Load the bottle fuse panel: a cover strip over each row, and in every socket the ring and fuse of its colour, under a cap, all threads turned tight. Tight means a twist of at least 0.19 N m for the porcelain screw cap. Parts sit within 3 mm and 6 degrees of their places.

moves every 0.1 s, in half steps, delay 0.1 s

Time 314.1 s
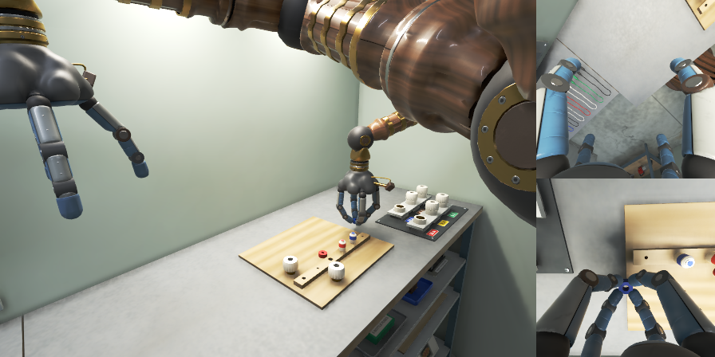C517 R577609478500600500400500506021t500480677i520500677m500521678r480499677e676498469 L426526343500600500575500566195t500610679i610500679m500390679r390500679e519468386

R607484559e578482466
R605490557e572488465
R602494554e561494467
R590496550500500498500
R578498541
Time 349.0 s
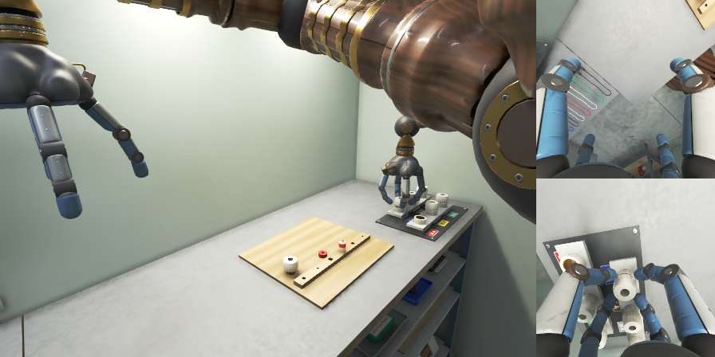C517 R621606503501600500504500600053t500464679i536499679m500536679r464500679e702489455 L425526343500600500575500566195t500610679i610500679m500390679r390500679e518467386

R500498498500408500500
R500496498500408500500e493504505
R499498496500408500500
R498498498500408500500e497506504
R500498498500406500500
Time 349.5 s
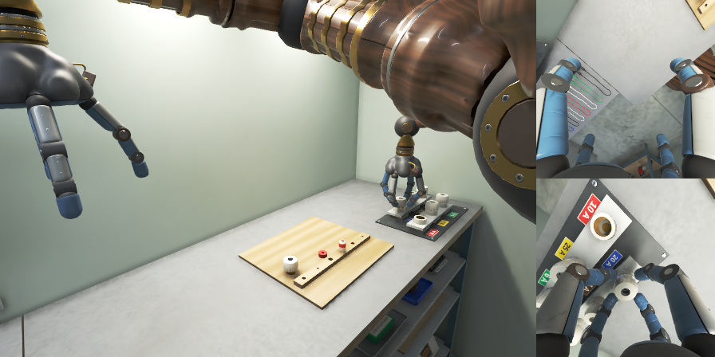C517 R620606503500600500424500565053t500464679i536499679m500536679r464500679e702490455 L425526343500600500575500566195t500610679i610500679m500390679r390500679e518467386

R500498498500406500500e497508504
R501498496500408500500
R501498496500408500500e495504503
R498498498500408500500
R498496498500408500500e493502505
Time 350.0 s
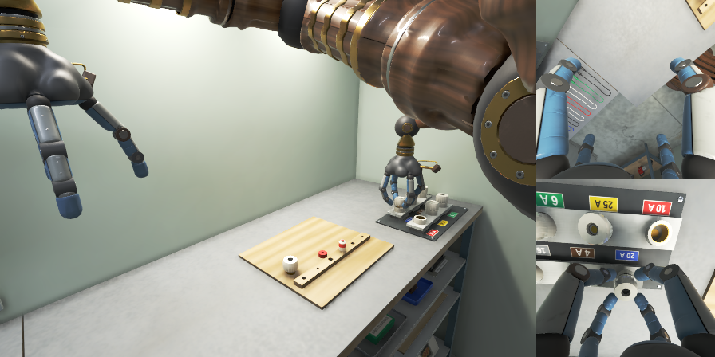C517 R621606503500600500402500482053t500464679i536499679m500536679r464500679e702491455 L425526343500600500575500566195t500610679i610500679m500390679r390500679e518468386

R500496498500406500500
R501498496500406500500e500506502
R501498496500408500500
R500498498500408500500e493504505
R500498498500408500500
